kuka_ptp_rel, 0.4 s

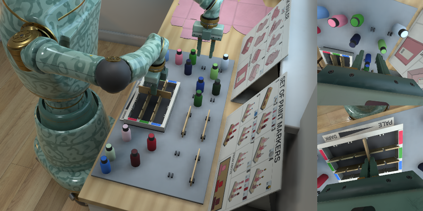R joints 115 19 -112 110 118 -81 111, 440 -47 65, -5 1 -100, -1 100 1, 3. L joints 90 32 -69 86 121 -114 -2, 590 147 123, 0 -20 -98, 100 0 0, 36. Torso joints 199. Base. Camera 718 -927 983, -19 65 -74, 96 28 -1

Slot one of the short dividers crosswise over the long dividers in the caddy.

R: PTP_REL {A1 -0.09, A2 0.30, A3 -0.36, A4 0.02, A5 -0.14, A6 0.42, A7 0.97}
R: GRIP(0.2)
